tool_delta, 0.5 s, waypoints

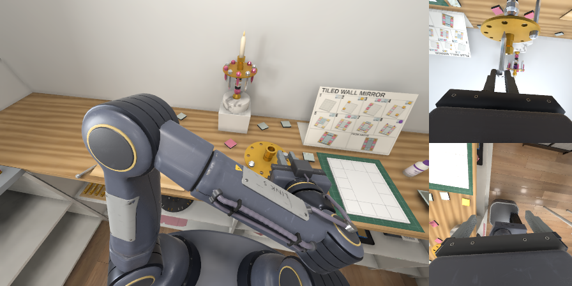R 498 312 -1, 0 100 0, 7 0 -100, 110. L 194 345 253, 14 32 94, -99 0 15, 19. Base. Head 8 49. Camera 1504, 0 75 66, 100 0 0

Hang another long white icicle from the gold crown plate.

R500500500500500500500 L513500504500498500495 B500500501
